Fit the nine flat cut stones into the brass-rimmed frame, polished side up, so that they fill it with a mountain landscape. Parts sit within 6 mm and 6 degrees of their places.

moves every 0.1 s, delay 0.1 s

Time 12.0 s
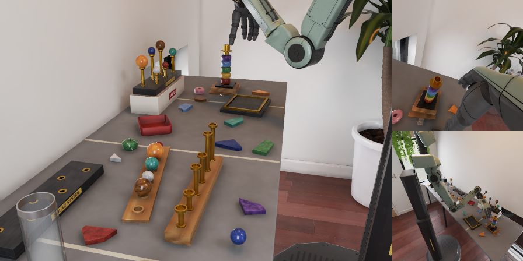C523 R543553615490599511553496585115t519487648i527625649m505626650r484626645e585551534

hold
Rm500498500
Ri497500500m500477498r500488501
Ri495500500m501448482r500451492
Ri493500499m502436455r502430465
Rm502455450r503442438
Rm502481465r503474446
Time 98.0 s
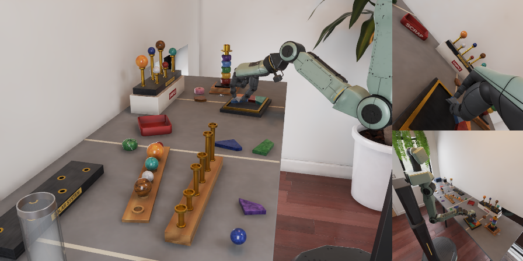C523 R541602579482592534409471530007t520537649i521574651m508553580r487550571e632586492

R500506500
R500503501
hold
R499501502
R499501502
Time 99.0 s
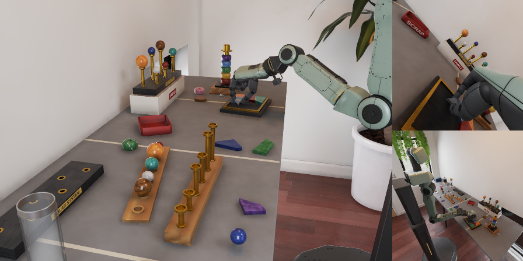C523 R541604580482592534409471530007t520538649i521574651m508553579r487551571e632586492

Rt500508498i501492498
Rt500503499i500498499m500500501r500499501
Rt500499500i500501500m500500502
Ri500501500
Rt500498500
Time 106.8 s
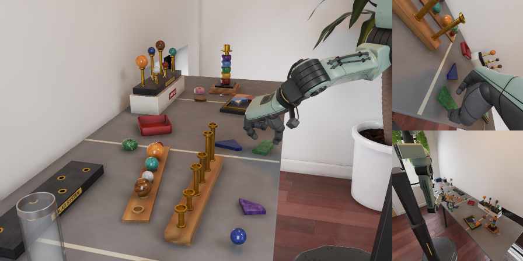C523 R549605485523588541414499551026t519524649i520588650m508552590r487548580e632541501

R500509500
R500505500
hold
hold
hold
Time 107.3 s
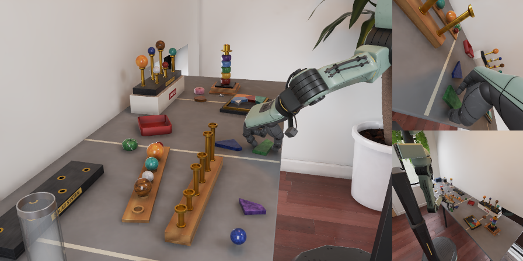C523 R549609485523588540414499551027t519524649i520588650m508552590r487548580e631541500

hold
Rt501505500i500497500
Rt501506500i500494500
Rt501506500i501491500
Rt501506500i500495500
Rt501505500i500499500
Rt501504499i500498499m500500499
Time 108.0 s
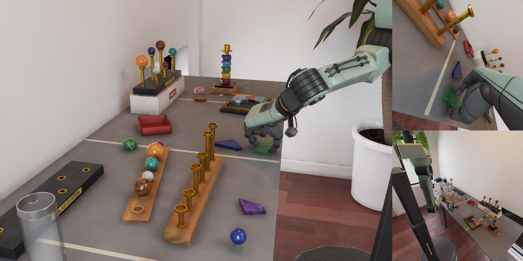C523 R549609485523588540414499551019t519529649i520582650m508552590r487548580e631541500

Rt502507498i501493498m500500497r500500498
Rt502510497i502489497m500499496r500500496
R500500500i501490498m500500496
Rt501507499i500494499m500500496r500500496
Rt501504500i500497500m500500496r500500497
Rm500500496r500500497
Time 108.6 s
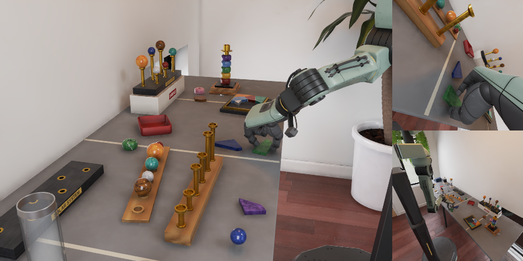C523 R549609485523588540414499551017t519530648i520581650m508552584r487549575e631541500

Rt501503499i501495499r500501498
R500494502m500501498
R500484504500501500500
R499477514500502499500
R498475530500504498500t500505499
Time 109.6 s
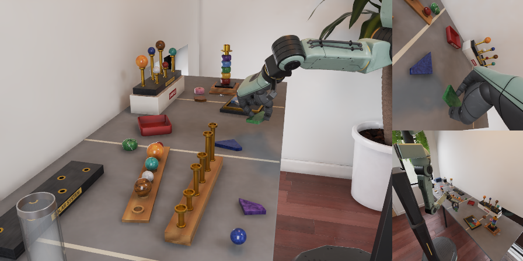C523 R548594511532587536421504561018t519530649i520581650m508554578r487551570e637540501

R498496552500502498500
R498498551500500498500
R500500551500498498500
R502502549500496499500
R504503548500495499500
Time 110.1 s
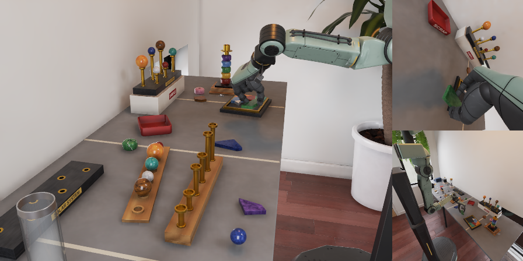C523 R547593540537587534422509562018t519530648i520581650m508554576r487551568e638540497

R507505546499493499500
R508506543498490500500
R509508537499489500500
R509509531499490500500
R507510522499493500500
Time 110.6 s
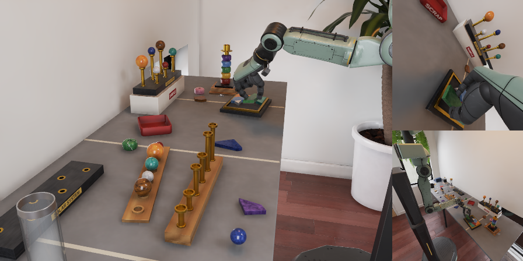C523 R551596563533587536413513548018t519530648i520581650m508554576r487552568e637540493

R504510513500495500500
R502506505
R501502501
R500500500
hold
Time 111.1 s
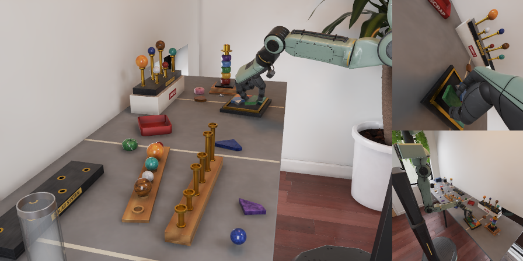C523 R553600568531588537410513543018t519530648i520581650m508554576r487551568e636540492

hold
R500503500
R500506500500499500500
R500509500
R501510499
R500507500
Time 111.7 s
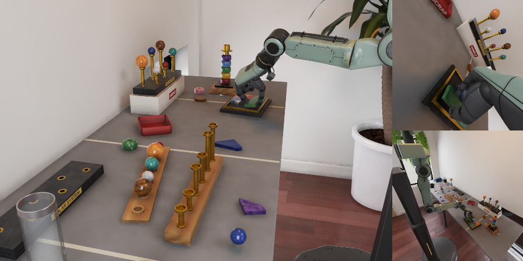C523 R552602568531587538410513542018t519530648i520581650m508554576r487551568e636540492

R500504500
R501501499
R502500498
R502499497
R502499497
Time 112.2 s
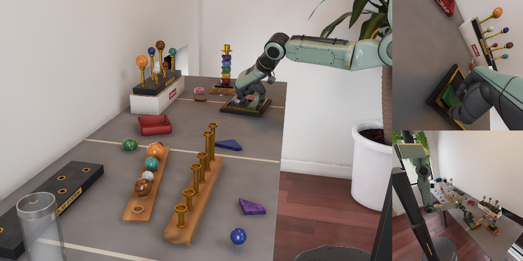C523 R553604568531587538410513542018t519530648i520581650m508554576r487551568e637540492

hold
R501500500
hold
hold
hold
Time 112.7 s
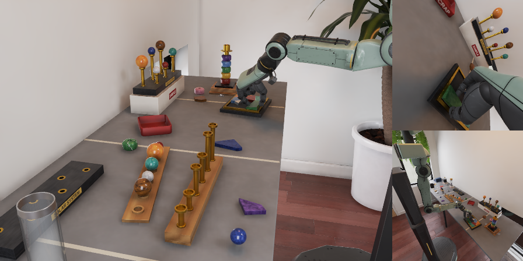C523 R554604567530587538410513542018t519531648i520581650m508554576r487551568e638540491

Rt500504499i501495499
Rt501500500i500499500
Rt500499500i500501500
hold
Rt500499500i500501500
Rt500498500i500503500m500499503r500499502
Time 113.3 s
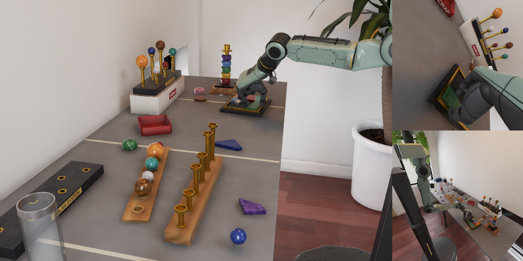C523 R554604567530587538410513542020t519529648i520582650m508554576r487551568e637540491

Ri499504500m500498508r500498506
Rm500498509r500497508
Rm500499508r500498508
Rt501499500m500500506
R502500499m500500503r500500503
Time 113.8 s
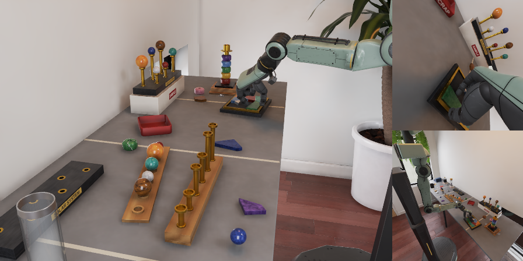C523 R554604567530587538410513542022t519527648i519586650m508552585r487548576e637540491

R505500497m499501502
R505500497
hold
Rm500500501
R499499501
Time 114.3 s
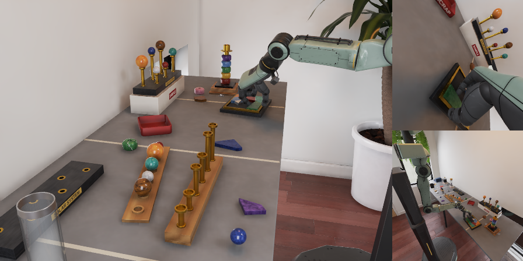C523 R555604566530587538410513542024t520527648i519587650m508552589r487548579e639540490

R499495501
R499489500
R500489500
R500494500
hold
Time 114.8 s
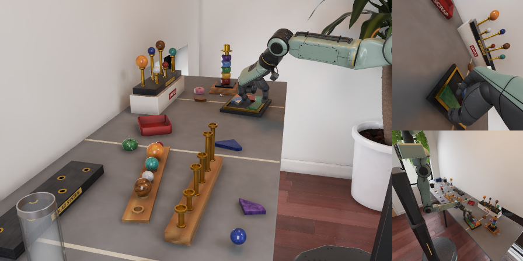C523 R555601567530588538410513542023t520527648i519587650m508552589r487548579e639540491

R500500500
hold
hold
R499490501499500501500t500496500i500503500
R495481504499498501500t500493500i500506500
R483482512499494502500
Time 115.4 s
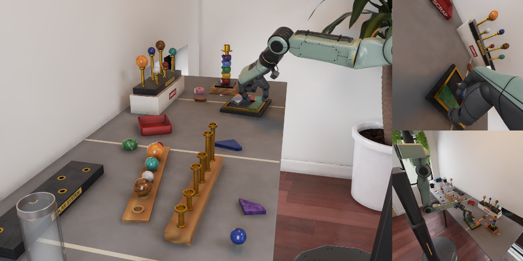C523 R555599567530588537410513542025t520526648i519587650m508552589r487548579e639540490

R472488520498490503500
R463493527498487504500
R458496530499486504500
R456498531499485504500
R456500530499484504500
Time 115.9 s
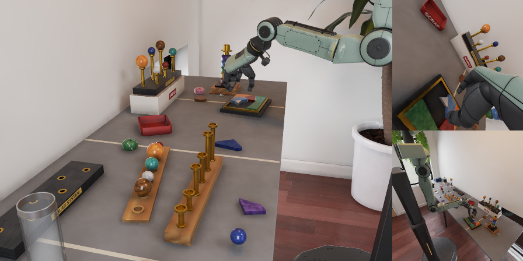C523 R538593578518590540403509523033t520520648i519592650m508552590r487548579e625541499

R457504530498484505500
R459507530496485505500
R464509528494487504500
R469511524493489503500
R474513519493491502500
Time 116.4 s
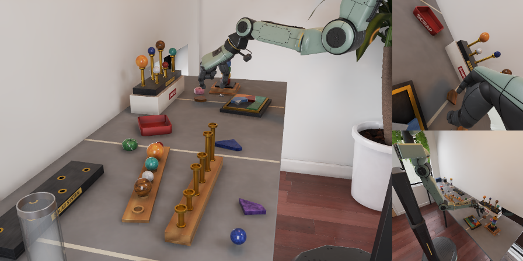C523 R514595594500593536400503494033t520520648i519593650m508552590r487548579e605536520

R479513515493492502500
R486513511495495501500
R492512506497497501500
R496508502
hold
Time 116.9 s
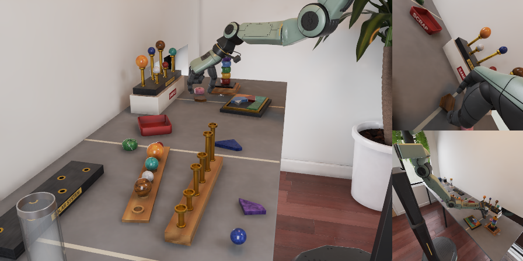C523 R504603602494596526402499482033t520520648i519593650m508552590r487548579e593527536

hold
hold
hold
R500508499
R501515499
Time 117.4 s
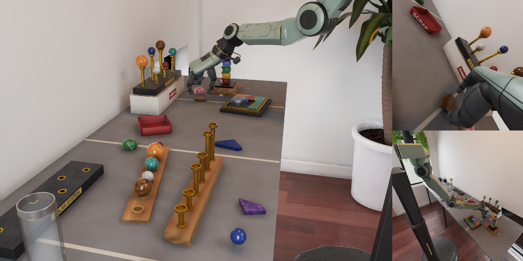C523 R503603602494596526402499482033t520520648i519593650m508552590r487548579e592526536

R500514500
R500509500
R500504500
hold
hold
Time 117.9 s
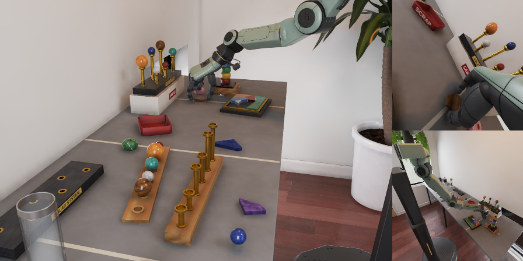C523 R503609602494596526402499482033t519520648i519593650m508552590r487548579e591525538

R500501500
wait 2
Rt500504501i500496500
Rt500506501i500492500
Rt500506500i500494500
Rt500506500i500494500
Rt501506500i501495500
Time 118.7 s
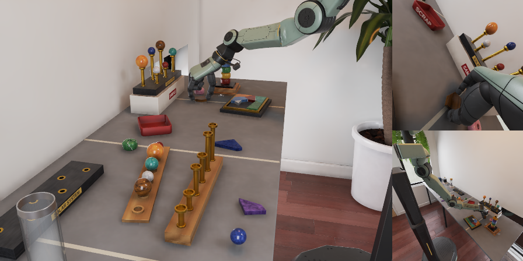C523 R504609602494596526402499482027t519523649i520587650m508552590r487548579e591525538

Rt501504499i500495499
Rt501508498i501492498m500500497r500500498
Rt501511497i501489497m500500496r500500496
Rt502512498i501490498
Rm500500496r500500496
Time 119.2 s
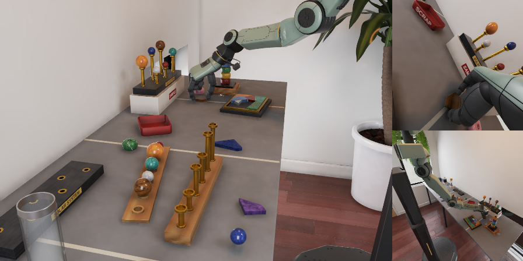C523 R504609602494596526402499482025t518524648i520584650m508552586r487548576e591525538

Rm500500496r500500497
Rm500500496r500500497
Rm500500496r500501497
R500495499499501500500
R501485499499503500500m500500496r500501497
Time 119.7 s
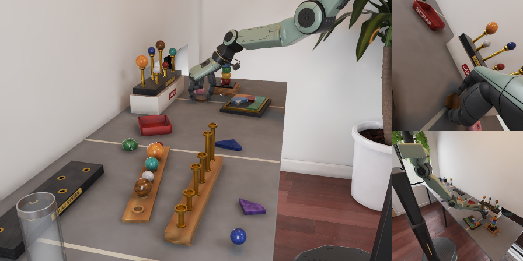C523 R504609602494596526402499482025t519524649i520584650m508552580r487549571e591525538

R505478497500508501500
R511479494500515502500m500501497r500501498
R514482492500521501500
R515485492501524501500m500501499r500502499
R515488492501524502500
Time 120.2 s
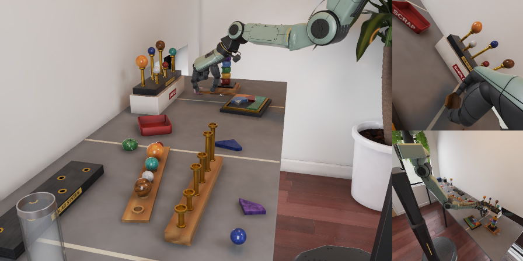C523 R509599599499597526400497508025t520524649i520584650m508553576r487550568e599532528

R515491492501524502500
R515492493501525501500
R515493492501525501500
R515495492501524501500
R516497492501524501500
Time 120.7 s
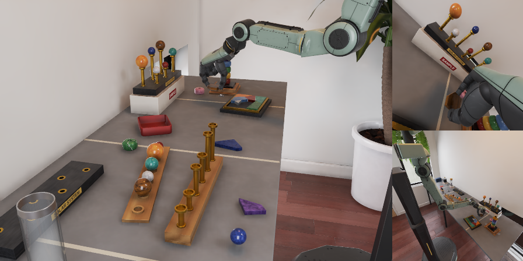C523 R518594595508596525415493553026t520524649i520584650m508554576r487552568e607537515

R516498492502525501500
R516498492502526501500
R517499491501528500500
R518500490501529500500
R519501490502531500500
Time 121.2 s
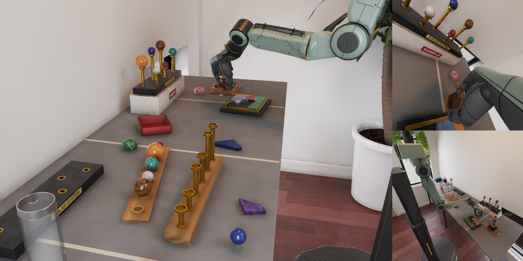C523 R528593590517596521451490587026t520524649i520584650m508554576r487552568e610539509

R522502489502535499500
R523503489502537499500
R523504489502537499500t500512498
R522505490502534498500
R520506491502531498500
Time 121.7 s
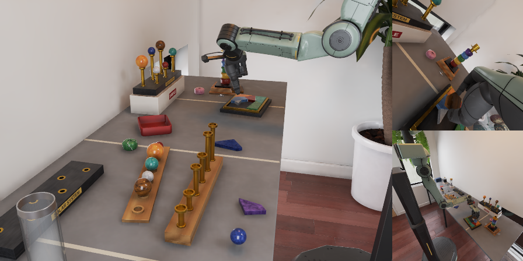C523 R541594584526596511516485598025t519524649i520584650m508554576r487552568e603537509

R517506492501527498500
R514507493500523498500
R511508495500517498500
R507509496499511498500
R504506498499506499500
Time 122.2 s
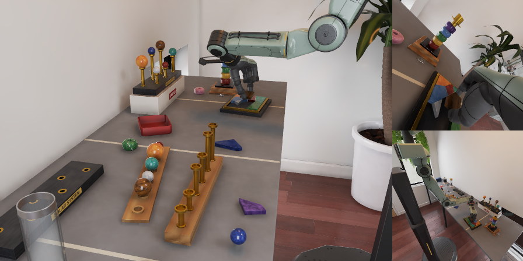C523 R549598580531595501554481582025t519524649i520584650m508554576r487552568e594534514

R502503499
hold
hold
hold
R499503500500499500500
R499506500
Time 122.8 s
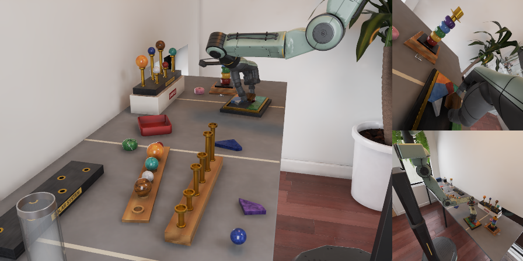C523 R550599579532595499557482580025t519524649i520584650m508554576r487552568e593533515

R500508500500499500500
R500509500
R500507500
R500503500
R499501500
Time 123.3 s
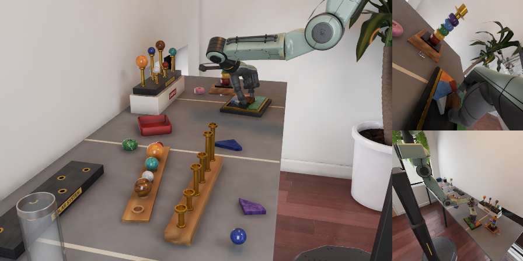C523 R549603579532595500556481581025t519524649i520584650m508554576r487552568e592533515

hold
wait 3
Rt500506499i501495499
Rt499500500i500499500
Rt500499500i500501500
hold
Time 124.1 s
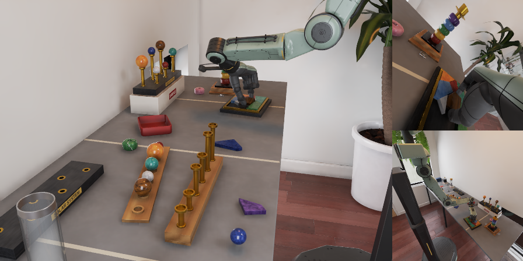C523 R549604579532595500556482581026t519524649i520585650m508554576r487552568e592533515

Rt501499500i500501500
Ri500501500
Rt500497500i500503500
Rt500497500
Rt500497500
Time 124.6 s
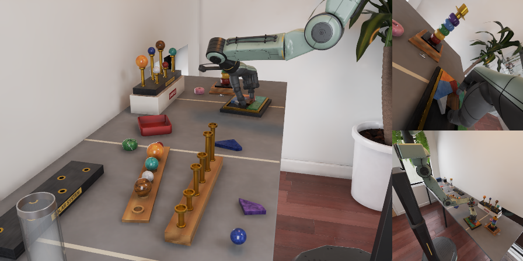C523 R549604579532595500556482581030t519522649i520588650m508554576r487552568e592533515

Rt500497500
R501500501
R504500503
R504501503
R502501502
R501500500
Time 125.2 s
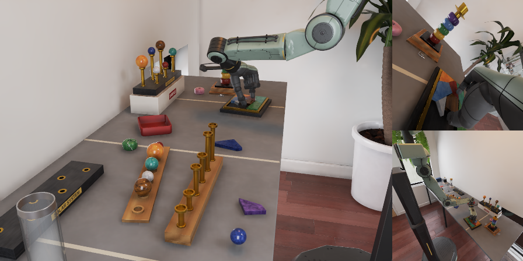C523 R550604580531595500556482581034t518518648i520589650m508554576r487552568e593533515

R499499499t501501500
R499495498t501502500
R499489499i500501500m500499503r500499503
R500489500t500503500m500500507r500497507
Ri500501500m500500507r500497508
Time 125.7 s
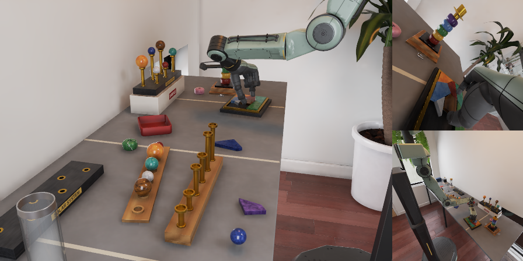C523 R550601580531595500556482581033t519519649i520589650m508553577r487551569e593533515

R500499500t500502500m500500507r500499506
Rm500499506r500500505
Rm500499505r500500503
Rm500500503
hold
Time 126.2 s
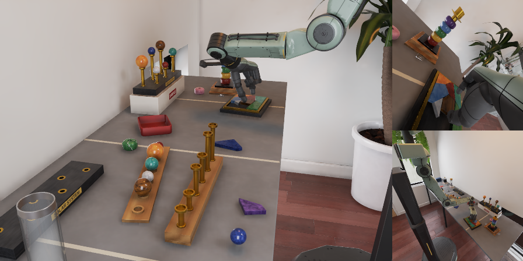C523 R550600580532595500556482581030t519522649i520590650m508552588r487549579e594533515

Rm500500501r500500501
Rm500500501
R500503499
R499509498
R498510498499500500500
R499507499
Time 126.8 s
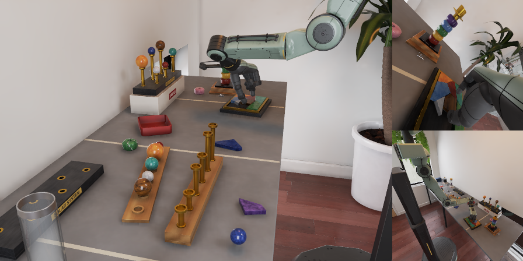C523 R550602579532595500556482581030t519522649i520590650m508552589r487549580e593533515

R501503502
R504501505
R504500505
hold
R500499500
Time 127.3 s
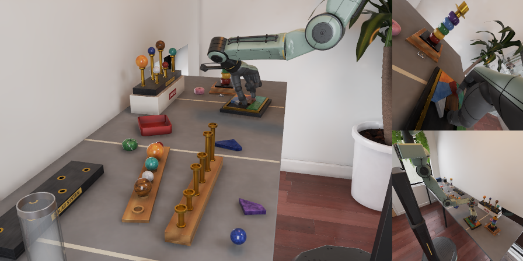C523 R551604581531595499556482581032t519520649i520590650m508552589r487549580e593533516

R499499499
R499496499t501502500
R499492499t501502500
R500488500t500501500
R500485500
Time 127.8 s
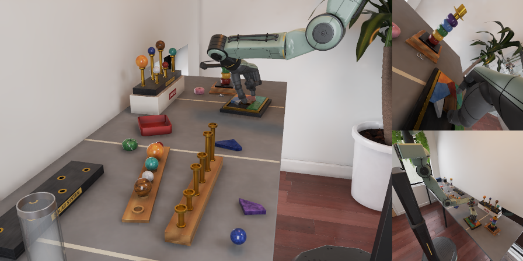C523 R550601580531595499556482581030t520522649i520590650m508552589r487549580e593533515

R500488500
R500495500500500500500
hold
hold
hold
hold
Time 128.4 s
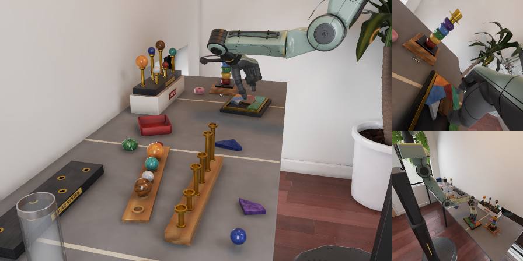C523 R550597581531595499556482581030t519522649i520590650m508552589r487549580e594534515

R500491494500498500500t500502500i500498500
R498483487500494500500t500506499i500494499m500500498r500500498
R495486472500487501500t500501500i500498500m500501500r500499500
R493493458499481501500i500501500m500500501
R492498448499477500500r500500501
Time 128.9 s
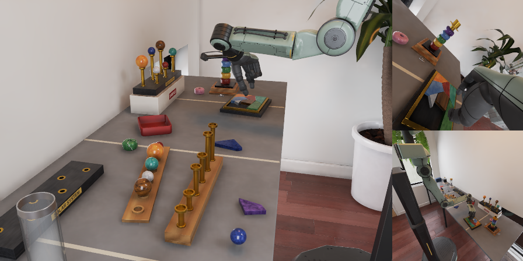C523 R548592572530595503544483588026t519525648i520587650m508553589r487548579e599536510

R491500444499475500500
R491501443498474501500t500499500
R492501443497473501500
R492501443497473501500
R493502443497474502500
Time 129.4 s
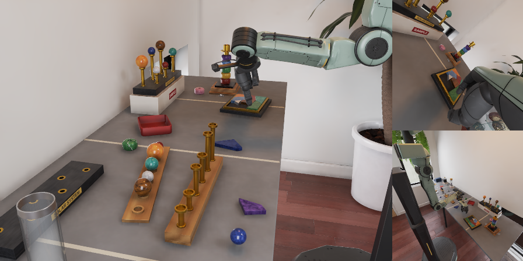C523 R544591541525596515497485599028t519523649i520589650m508552590r487548580e619541498

R494502443497473502500
R494501443497473502500
R494501444496473501500
R494501444496472501500
R494501444496472502500
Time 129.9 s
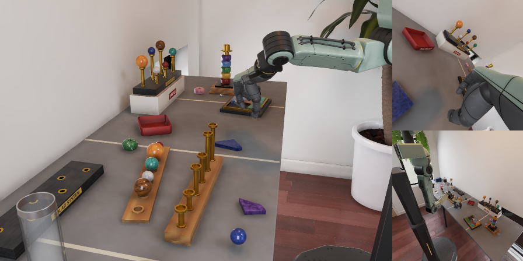C523 R540592510513597522448488585028t519523649i520589650m508552590r487548580e633541499

R495502444495472501500
R495502445494472501500
R494502446494472501500
R494502446494471500500
R494502447494470500500
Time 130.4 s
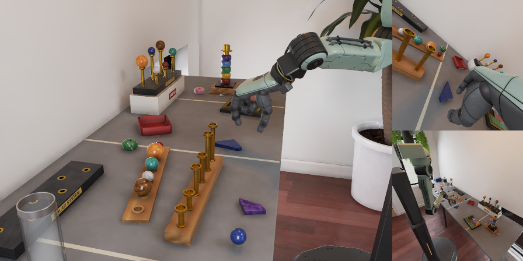C523 R537592480500598518412491547028t519523649i520589650m508552590r487548580e639540504

R494503448494470500500
R494504448493470500500
R494504449493469499500
R493504451493468498500
R492505453492468497500
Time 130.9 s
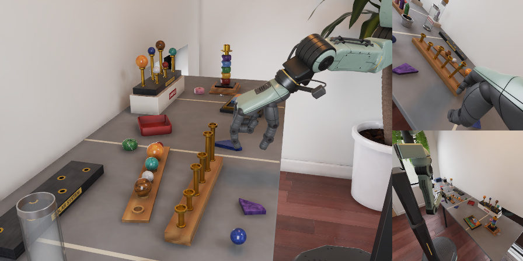C523 R534594451495600507400495491028t519523649i520589650m508552590r487548580e637540504

R492506454492469497500
R492506457493470497500
R491506459493471496500
R491506461494472495500
R491507462494472494500
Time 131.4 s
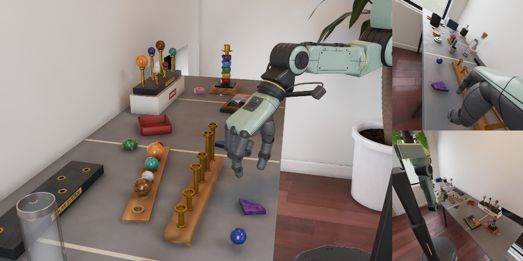C523 R530598427502600494421498439028t519523649i520589650m508552590r487548580e626541497

R492508466495474494500
R493508472496478495500
R494508479497484496500
R496507486498489497500
R498505492499494499500
